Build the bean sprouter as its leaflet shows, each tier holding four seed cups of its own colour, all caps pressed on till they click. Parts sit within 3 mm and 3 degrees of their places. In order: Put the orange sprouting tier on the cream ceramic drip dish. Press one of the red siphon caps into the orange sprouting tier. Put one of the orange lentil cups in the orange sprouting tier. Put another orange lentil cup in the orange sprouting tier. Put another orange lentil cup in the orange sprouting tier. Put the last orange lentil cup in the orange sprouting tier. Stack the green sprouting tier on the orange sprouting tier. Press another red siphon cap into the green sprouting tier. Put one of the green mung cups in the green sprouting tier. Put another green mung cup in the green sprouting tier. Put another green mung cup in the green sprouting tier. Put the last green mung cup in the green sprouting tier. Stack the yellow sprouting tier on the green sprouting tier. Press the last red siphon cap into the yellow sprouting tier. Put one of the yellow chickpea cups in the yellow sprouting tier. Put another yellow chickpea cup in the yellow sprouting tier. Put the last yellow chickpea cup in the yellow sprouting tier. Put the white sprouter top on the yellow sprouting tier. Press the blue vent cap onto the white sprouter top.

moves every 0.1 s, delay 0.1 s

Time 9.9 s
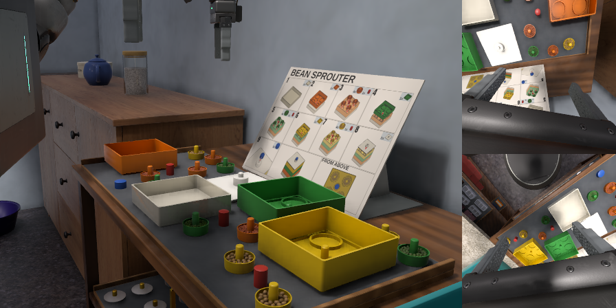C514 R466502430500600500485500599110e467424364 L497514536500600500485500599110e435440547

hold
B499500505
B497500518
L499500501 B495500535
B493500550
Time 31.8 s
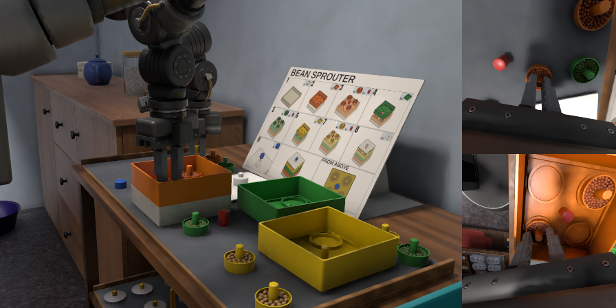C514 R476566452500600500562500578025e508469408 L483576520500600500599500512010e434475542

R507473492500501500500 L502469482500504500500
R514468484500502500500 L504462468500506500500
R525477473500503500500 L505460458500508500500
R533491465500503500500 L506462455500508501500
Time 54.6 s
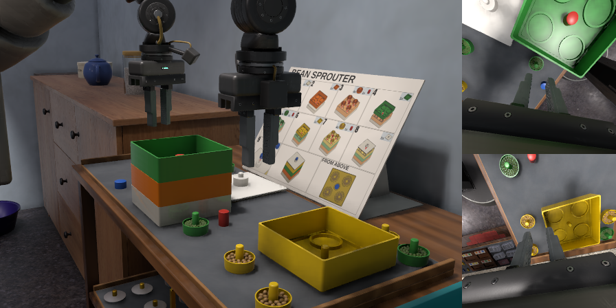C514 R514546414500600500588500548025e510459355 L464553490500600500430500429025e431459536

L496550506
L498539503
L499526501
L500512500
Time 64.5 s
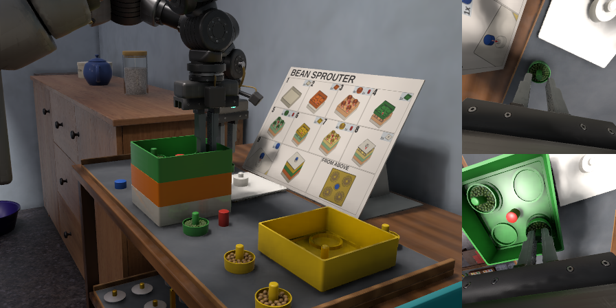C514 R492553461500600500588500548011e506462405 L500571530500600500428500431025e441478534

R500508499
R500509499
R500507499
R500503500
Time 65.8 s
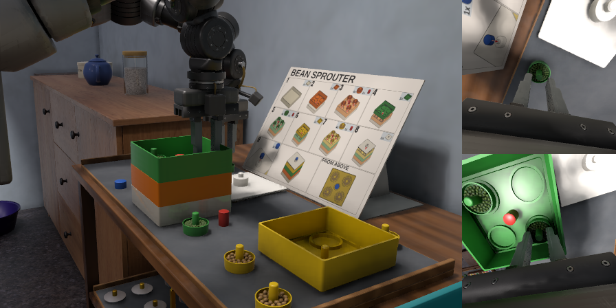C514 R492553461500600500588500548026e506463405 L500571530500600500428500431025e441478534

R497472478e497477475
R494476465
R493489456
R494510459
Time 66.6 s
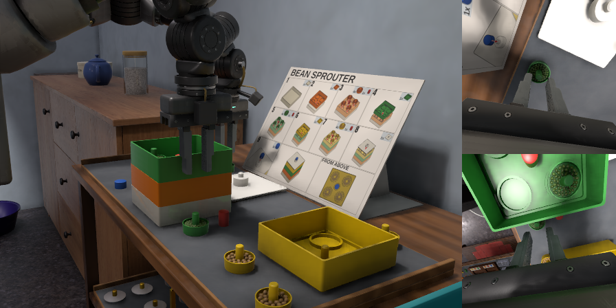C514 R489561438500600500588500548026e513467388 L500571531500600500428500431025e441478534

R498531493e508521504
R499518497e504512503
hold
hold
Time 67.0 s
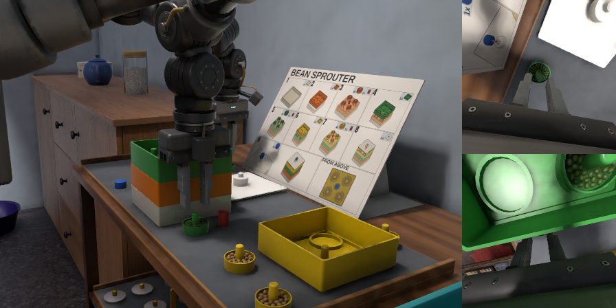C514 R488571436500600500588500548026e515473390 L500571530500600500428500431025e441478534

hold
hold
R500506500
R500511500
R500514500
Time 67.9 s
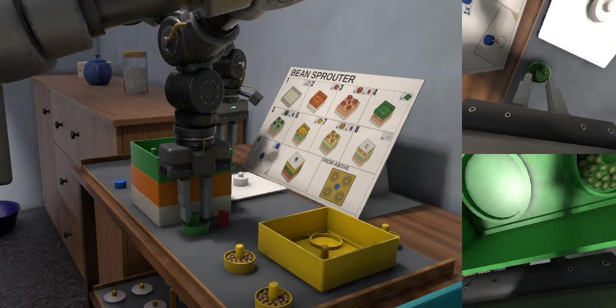C514 R488577436500600500588500548026e516478391 L500571530500600500428500431025e441478534

hold
R500500500500500500475
hold
hold
hold
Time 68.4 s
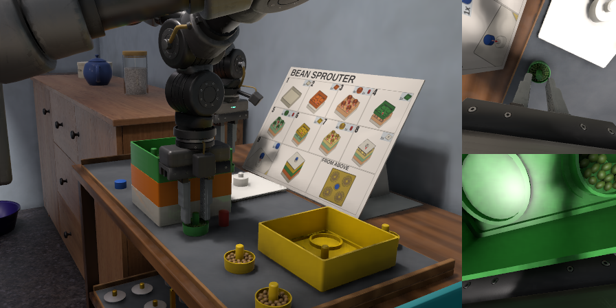C514 R489577436500600500588500548011e516478391 L500571530500600500428500431025e441478534

hold
hold
R500499500
R500492500
R499482500
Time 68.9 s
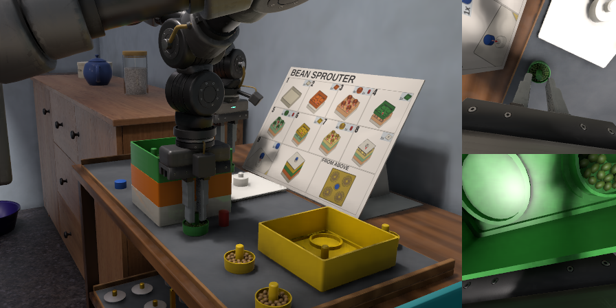C514 R489576436500600500588500548011e516477391 L500571530500600500428500431025e441478534

R499467501500501500500
R498455502500502500500
R497448503500504500500e486459488
R496447504500505500500e483459489
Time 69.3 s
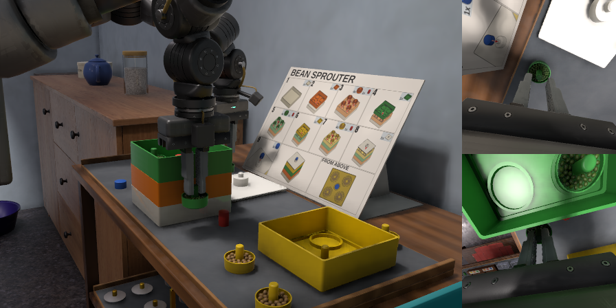C514 R488559437500600500589500546011e512464387 L500571530500600500428500431025e441478534

R496447505500506500500
R496448505500507500500
R493460508499510500500
R491474511499513501500
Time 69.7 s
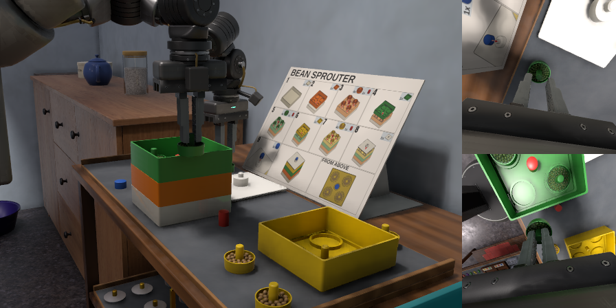C514 R486539439501600500593499536011e505451383 L500571530500600500428500431025e441478534

R489487514500516501500
R489496515500518500500
R487500515500518500500
R487501515500518500500
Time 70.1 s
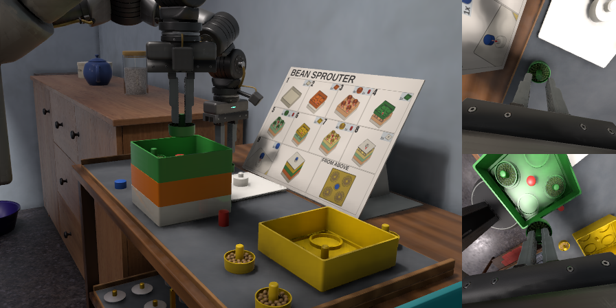C514 R481536445500600500599500512011e503449390 L500571530500600500428500431025e441478534

R488504515500518500500e495500518
R488511514500517500500e497504520
R491527510501513500500e504515521
R495540507501508500500
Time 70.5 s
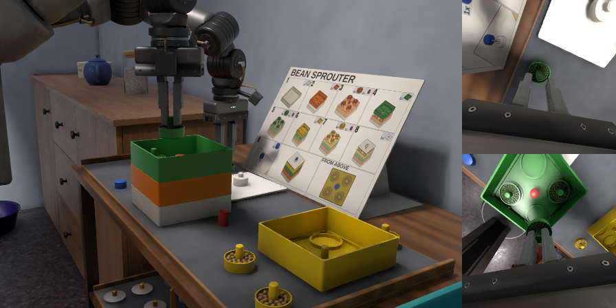C514 R476543451500600500599500487011e502451398 L500570530500600500428500431025e441478534

R498537503500504500500
R499526501
R499512500
R499504499
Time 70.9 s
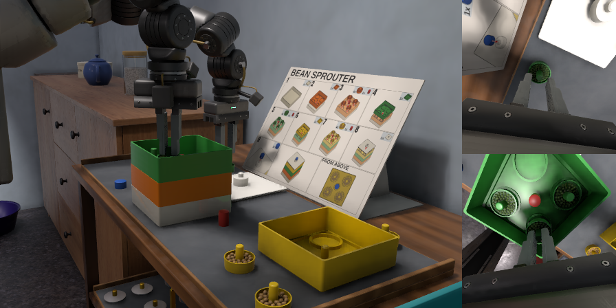C514 R476553452500600500599500485011e505459403 L500571530500600500428500431025e441478534

hold
hold
hold
R500503500 L500506500
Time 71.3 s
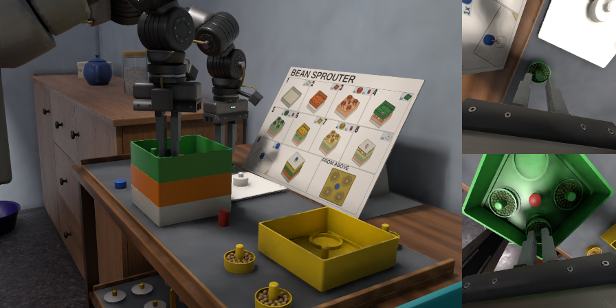C514 R476553452500600500599500485011e505459403 L500571530500600500428500431025e441478534

R499507499 L499511500
R499509499 L499514500
R500507500 L500512500
R500505500 L500509500
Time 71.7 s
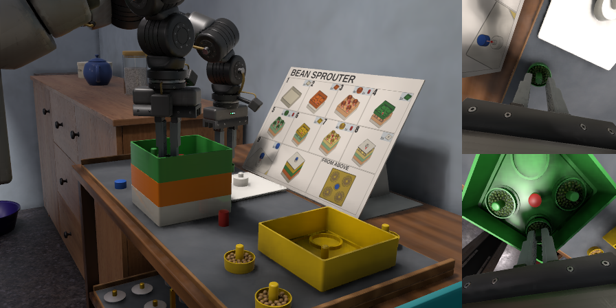C514 R476556451500600500599500485011e506461404 L500576530500600500428500431025e442481535

R500503500 L500505500
L500502500
hold
R500500500500500500515 L500500500500500500475
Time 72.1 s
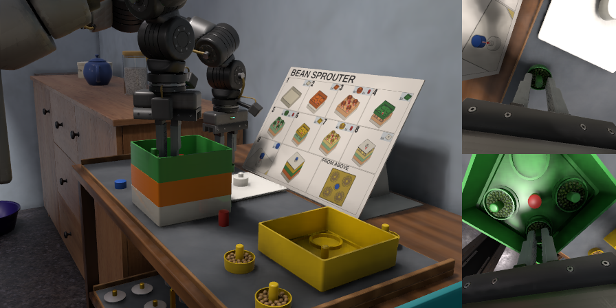C514 R476556451500600500599500485011e506462404 L500577530500600500428500431025e442482535

hold
hold
hold
R499499500 L500498500
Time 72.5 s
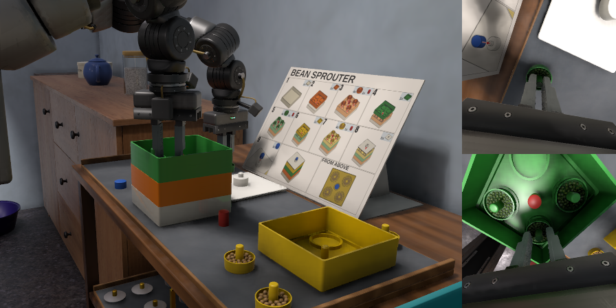C514 R476556451500600500599500485026e506462404 L500577530500600500428500431010e442483535

R500491500 L500492500
R501482499500501500500 L499483497
R508472494500505500500 L495471488
R517469488500509500500 L492464477
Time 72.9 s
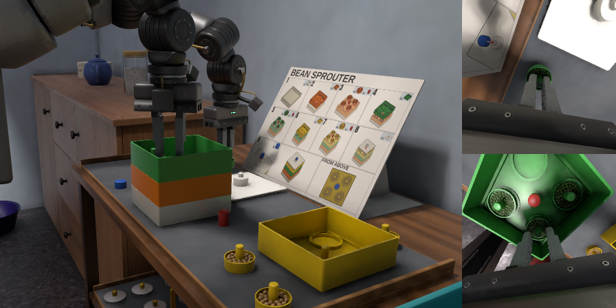C514 R477550451500600500598500483026e505458401 L499571529500600500428500431010e441478535

R529478481500513500500 L489461468
R537491475500517500500e508497462 L488462463
R541502474500519500500e510505463 L488464462
R542508474500520500500e511510465 L487464461
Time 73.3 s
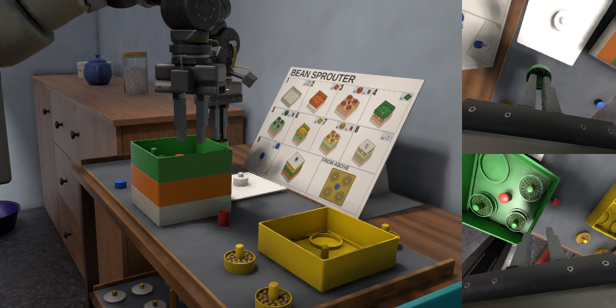C514 R491545442500600500592500461026e508456386 L495555515500600500428500431010e438466532

R540512474500519500500e511514468 L486465462
R540514474500519499500e511515469 L486465461
R540515474500519499500e509516472 L486472458
R541516474500519500500e508516474 L485481455
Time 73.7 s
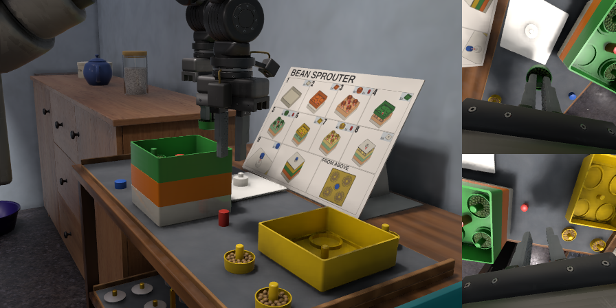C514 R508550431500600500578500437026e513462373 L489541498500600500428500431010e435457527

R541516474500519500500 L484492453
R541516474500519499500 L484502454
R541516474499520499500 L487519464
R540516475500519500500 L493532478
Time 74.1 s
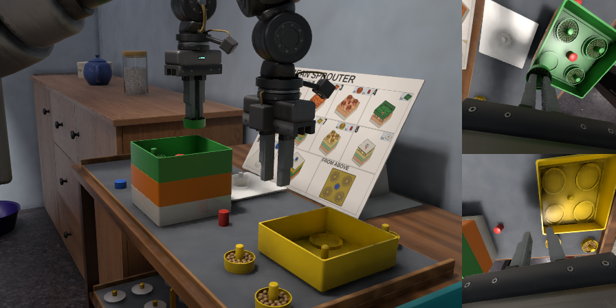C514 R527558419500600500554500416026e516469363 L483544479500600500428500431010e439456521

R539517476500519500500 L497533490
R536518478500517499500 L499524497
R524519485499511499500 L499512499
R510519493500505499500 L499504500
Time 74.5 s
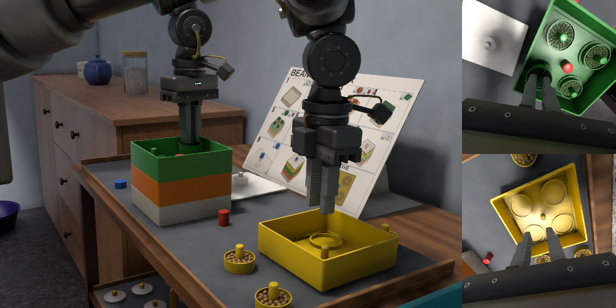C514 R539565412499600500537500407026e517476358 L483553477500600500428500431010e443463521

R501512499e501504501
hold
hold
hold
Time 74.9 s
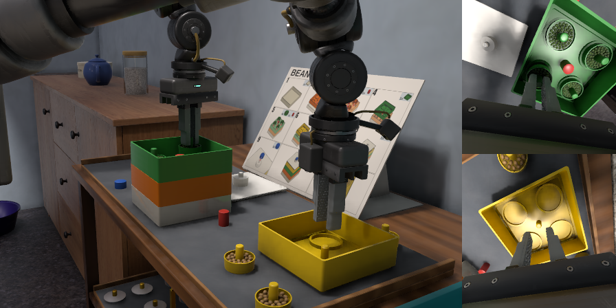C514 R539568412500600500536500407026e518477358 L483553478500600500428500431010e442463521

hold
R500511500 L499504500
R500523500 L499507500
R500528499 L500509501
R500526500 L500508500
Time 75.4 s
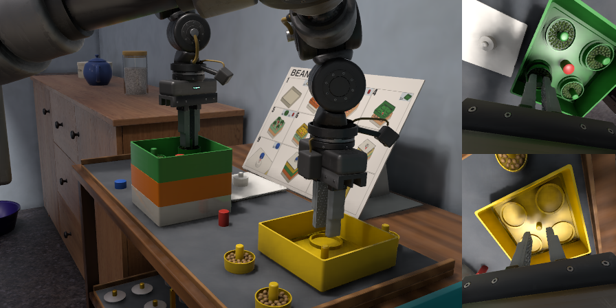C514 R539574411500600500536500407026e519481359 L482554477500600500428500431010e443465521

R499518500 L500506500
R499510500
R500504500
L499500500
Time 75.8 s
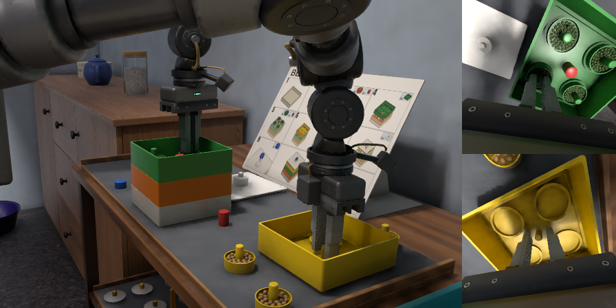C514 R539580411500600500536500407026e520485360 L483557478500600500428500431010e444466521

hold
R500500500500500500475
hold
hold
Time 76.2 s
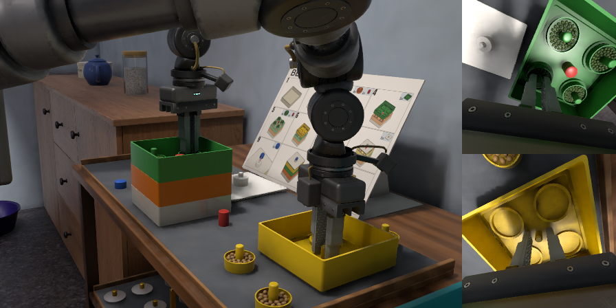C514 R540581411500600500536500407011e520485360 L482557478500600500428500431010e444466521

hold
hold
hold
L500500500500500500515
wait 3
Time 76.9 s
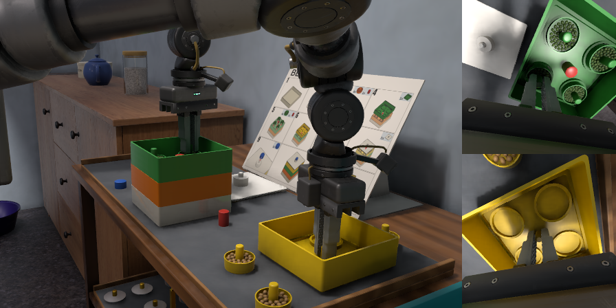C514 R540581411500600500536500407011e520485360 L482557478500600500428500431019e444466521

hold
hold
R498495501 L500495500
R496486503 L500487500
R488476510 L499476507
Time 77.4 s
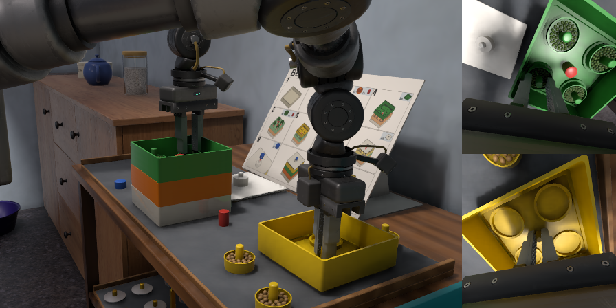C514 R539579412500600500536500407011e519484359 L483555478500600500428500431025e443464521

R477468520 L498468518
R469464529 L498472532
R466462532e494473522 L498486546
R465463532499501501500e492470524 L499501554
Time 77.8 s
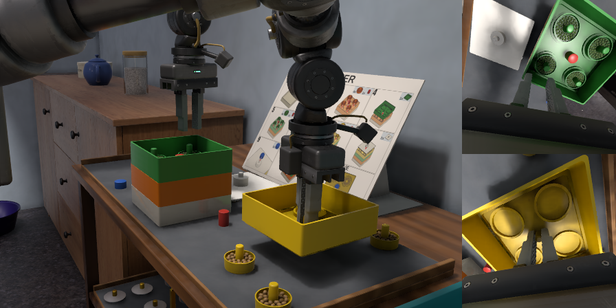C514 R529566420501600500536500407011e518475365 L482545487500600500428500431025e436458528

R466464531e488464526 L499511555
R465464531e486465527 L499516555
R465464531e486470527 L498517553
R462472533 L498516553
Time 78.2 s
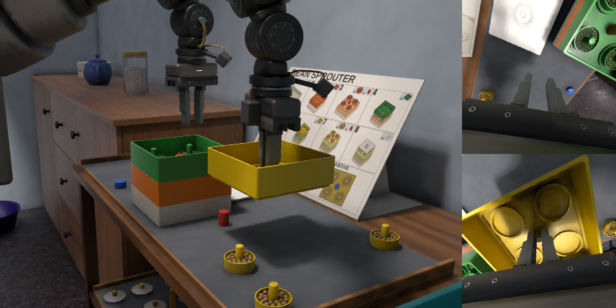C514 R515551433500600500535500406011e512461376 L481549510500600499428499431025e429462541

R460484536500501500500 L498516553
R458494538 L499517554e487510520
R457498540 L499518555e488510517
R456499539 L499517554
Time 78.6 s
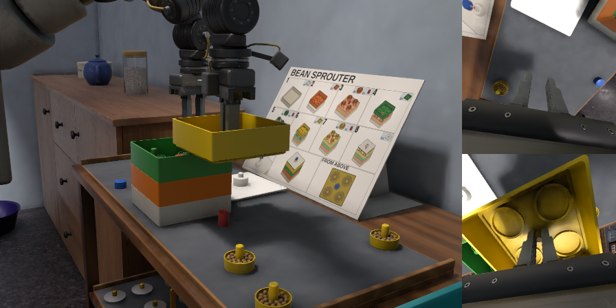C514 R498545448501600499534499406011e508457392 L481556532500600499428499431025e424467549

R456498539 L498517554
R462500533501501501500 L498517552
R473504524e489500528 L498518550e495521513
R485506513 L499519538e498522511
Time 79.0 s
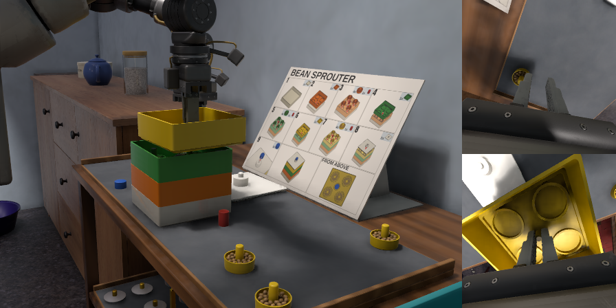C514 R481545462500600500534500406011e502457408 L480563554500600499428499431025e421474555

R495503505 L500520521
L501516507
hold
L500501499
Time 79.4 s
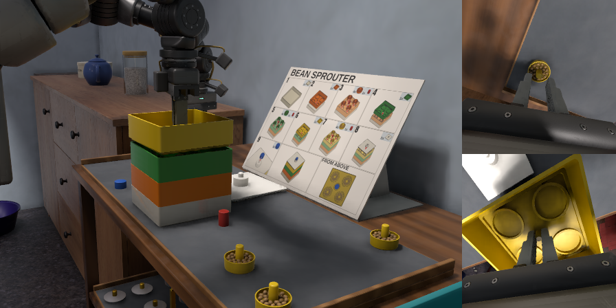C514 R479547465500600500534500406011e501458410 L480571562500600499428499431025e422479556

hold
hold
R500499500500503500500
R500500500500505500500
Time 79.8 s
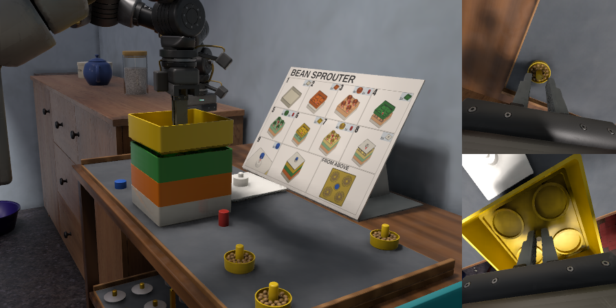C514 R479547465500600500532500405011e501458410 L480571562500600500428500431025e421479557

R500502500
R499504500
R499505500
R500505499
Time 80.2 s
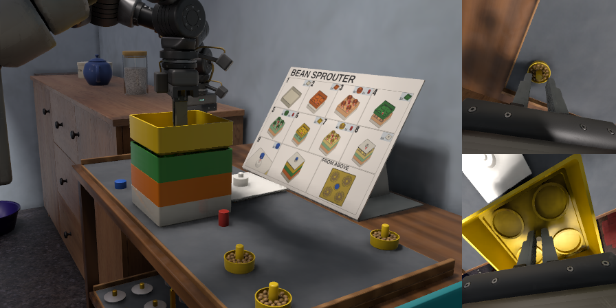C514 R479548465500600500529500404011e501459410 L480571562500600500428500431025e421479557

R500504499
R500503500
R500502500
hold
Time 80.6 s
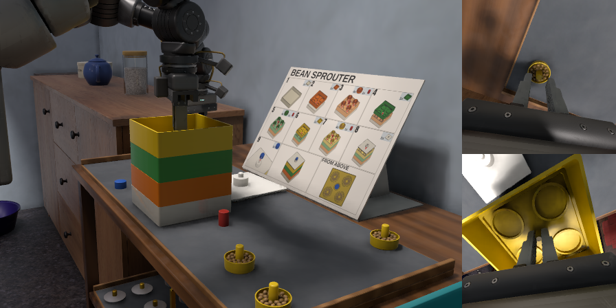C514 R479549465500600500529500404011e502460411 L480571562500600500428500431025e421479557

hold
R500501500500501500514
hold
R500501500500500500500
hold
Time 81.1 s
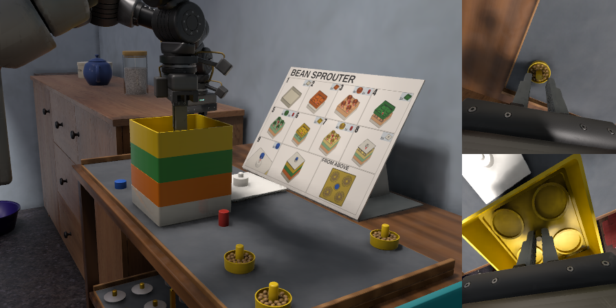C514 R479550465500600500529500404025e502460411 L480571562500600500428500431025e421479557

hold
hold
R500495500
R500487500
R502477497500503500500
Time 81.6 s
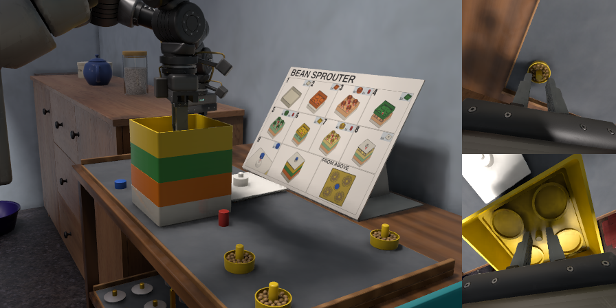C514 R479547465500600500529500404025e501458410 L480571562500600500428500431025e421479557

R506468492499508502500
R511466488499513504504e497478476
R514471485499516505500e497478473
R516480484500518505500e501486474
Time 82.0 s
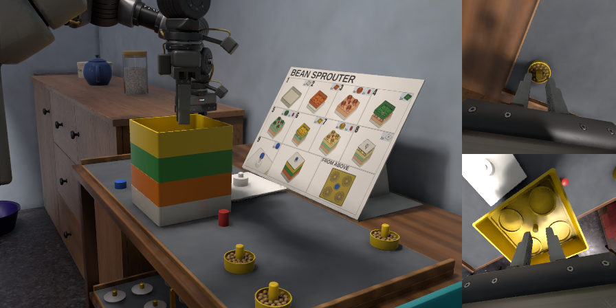C514 R482536461496600499516500401025e500450401 L479571562500600500428500431025e421479557

R516488485500519505500
R516495485500518505500
R516498485500518505500
R516499484500518505500
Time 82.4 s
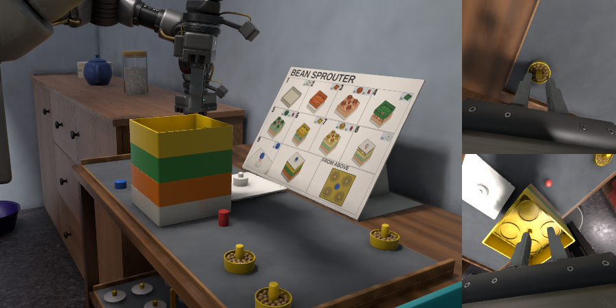C514 R489532455489599501490500401029e504451391 L480571562500600500428500431025e421479557

R515499485501518505500
R515503485501518504500
R515507486501518504500
R513520488501514504500
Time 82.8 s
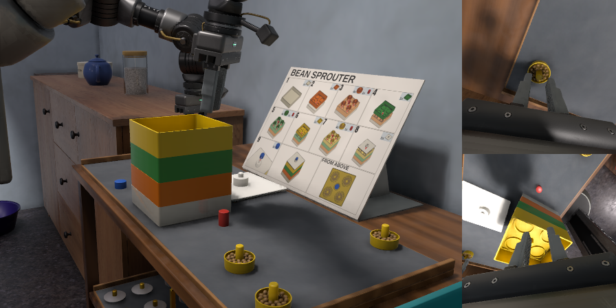C514 R496532449484598506464500407029e509456381 L480571562500600500428500431025e421479557

R509537492501510503500
R506550495501506501500e515531495
R504554497501505501500e515535497
R503555497501504501500e515540500
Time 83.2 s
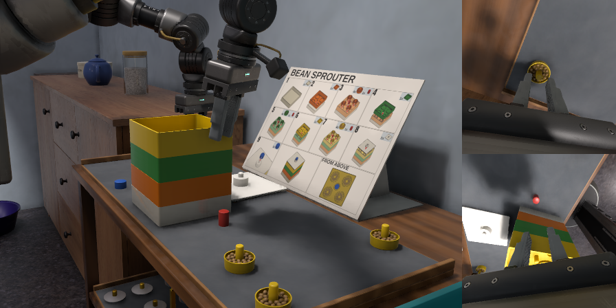C514 R499551446481598510451500413029e515468378 L480571562500600500428500431025e421479557

R503555497501503500500
R503546498501502500500
R501534499500501500500
R500519500
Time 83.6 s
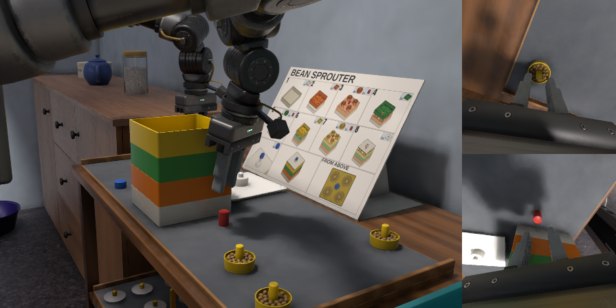C514 R500569445480597511448500414029e520482379 L480571562500600500428500431025e421479557

hold
hold
hold
hold
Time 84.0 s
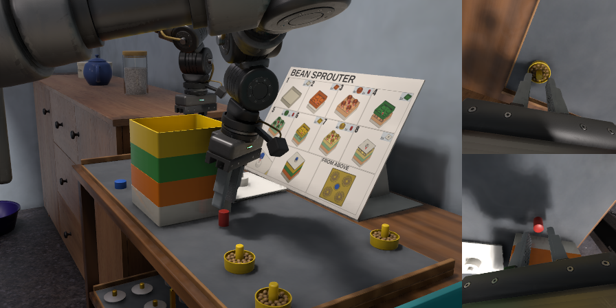C514 R500572445481597511448500414029e520484379 L480571562500600500428500431025e422479557

R500507500
R499513500
R499516500
R500514500
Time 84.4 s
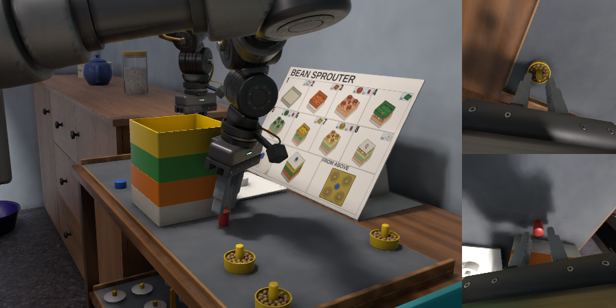C514 R500576445481597511448500414029e520487380 L480571562500600500428500431025e422479557

R500511500
R500506500
hold
hold
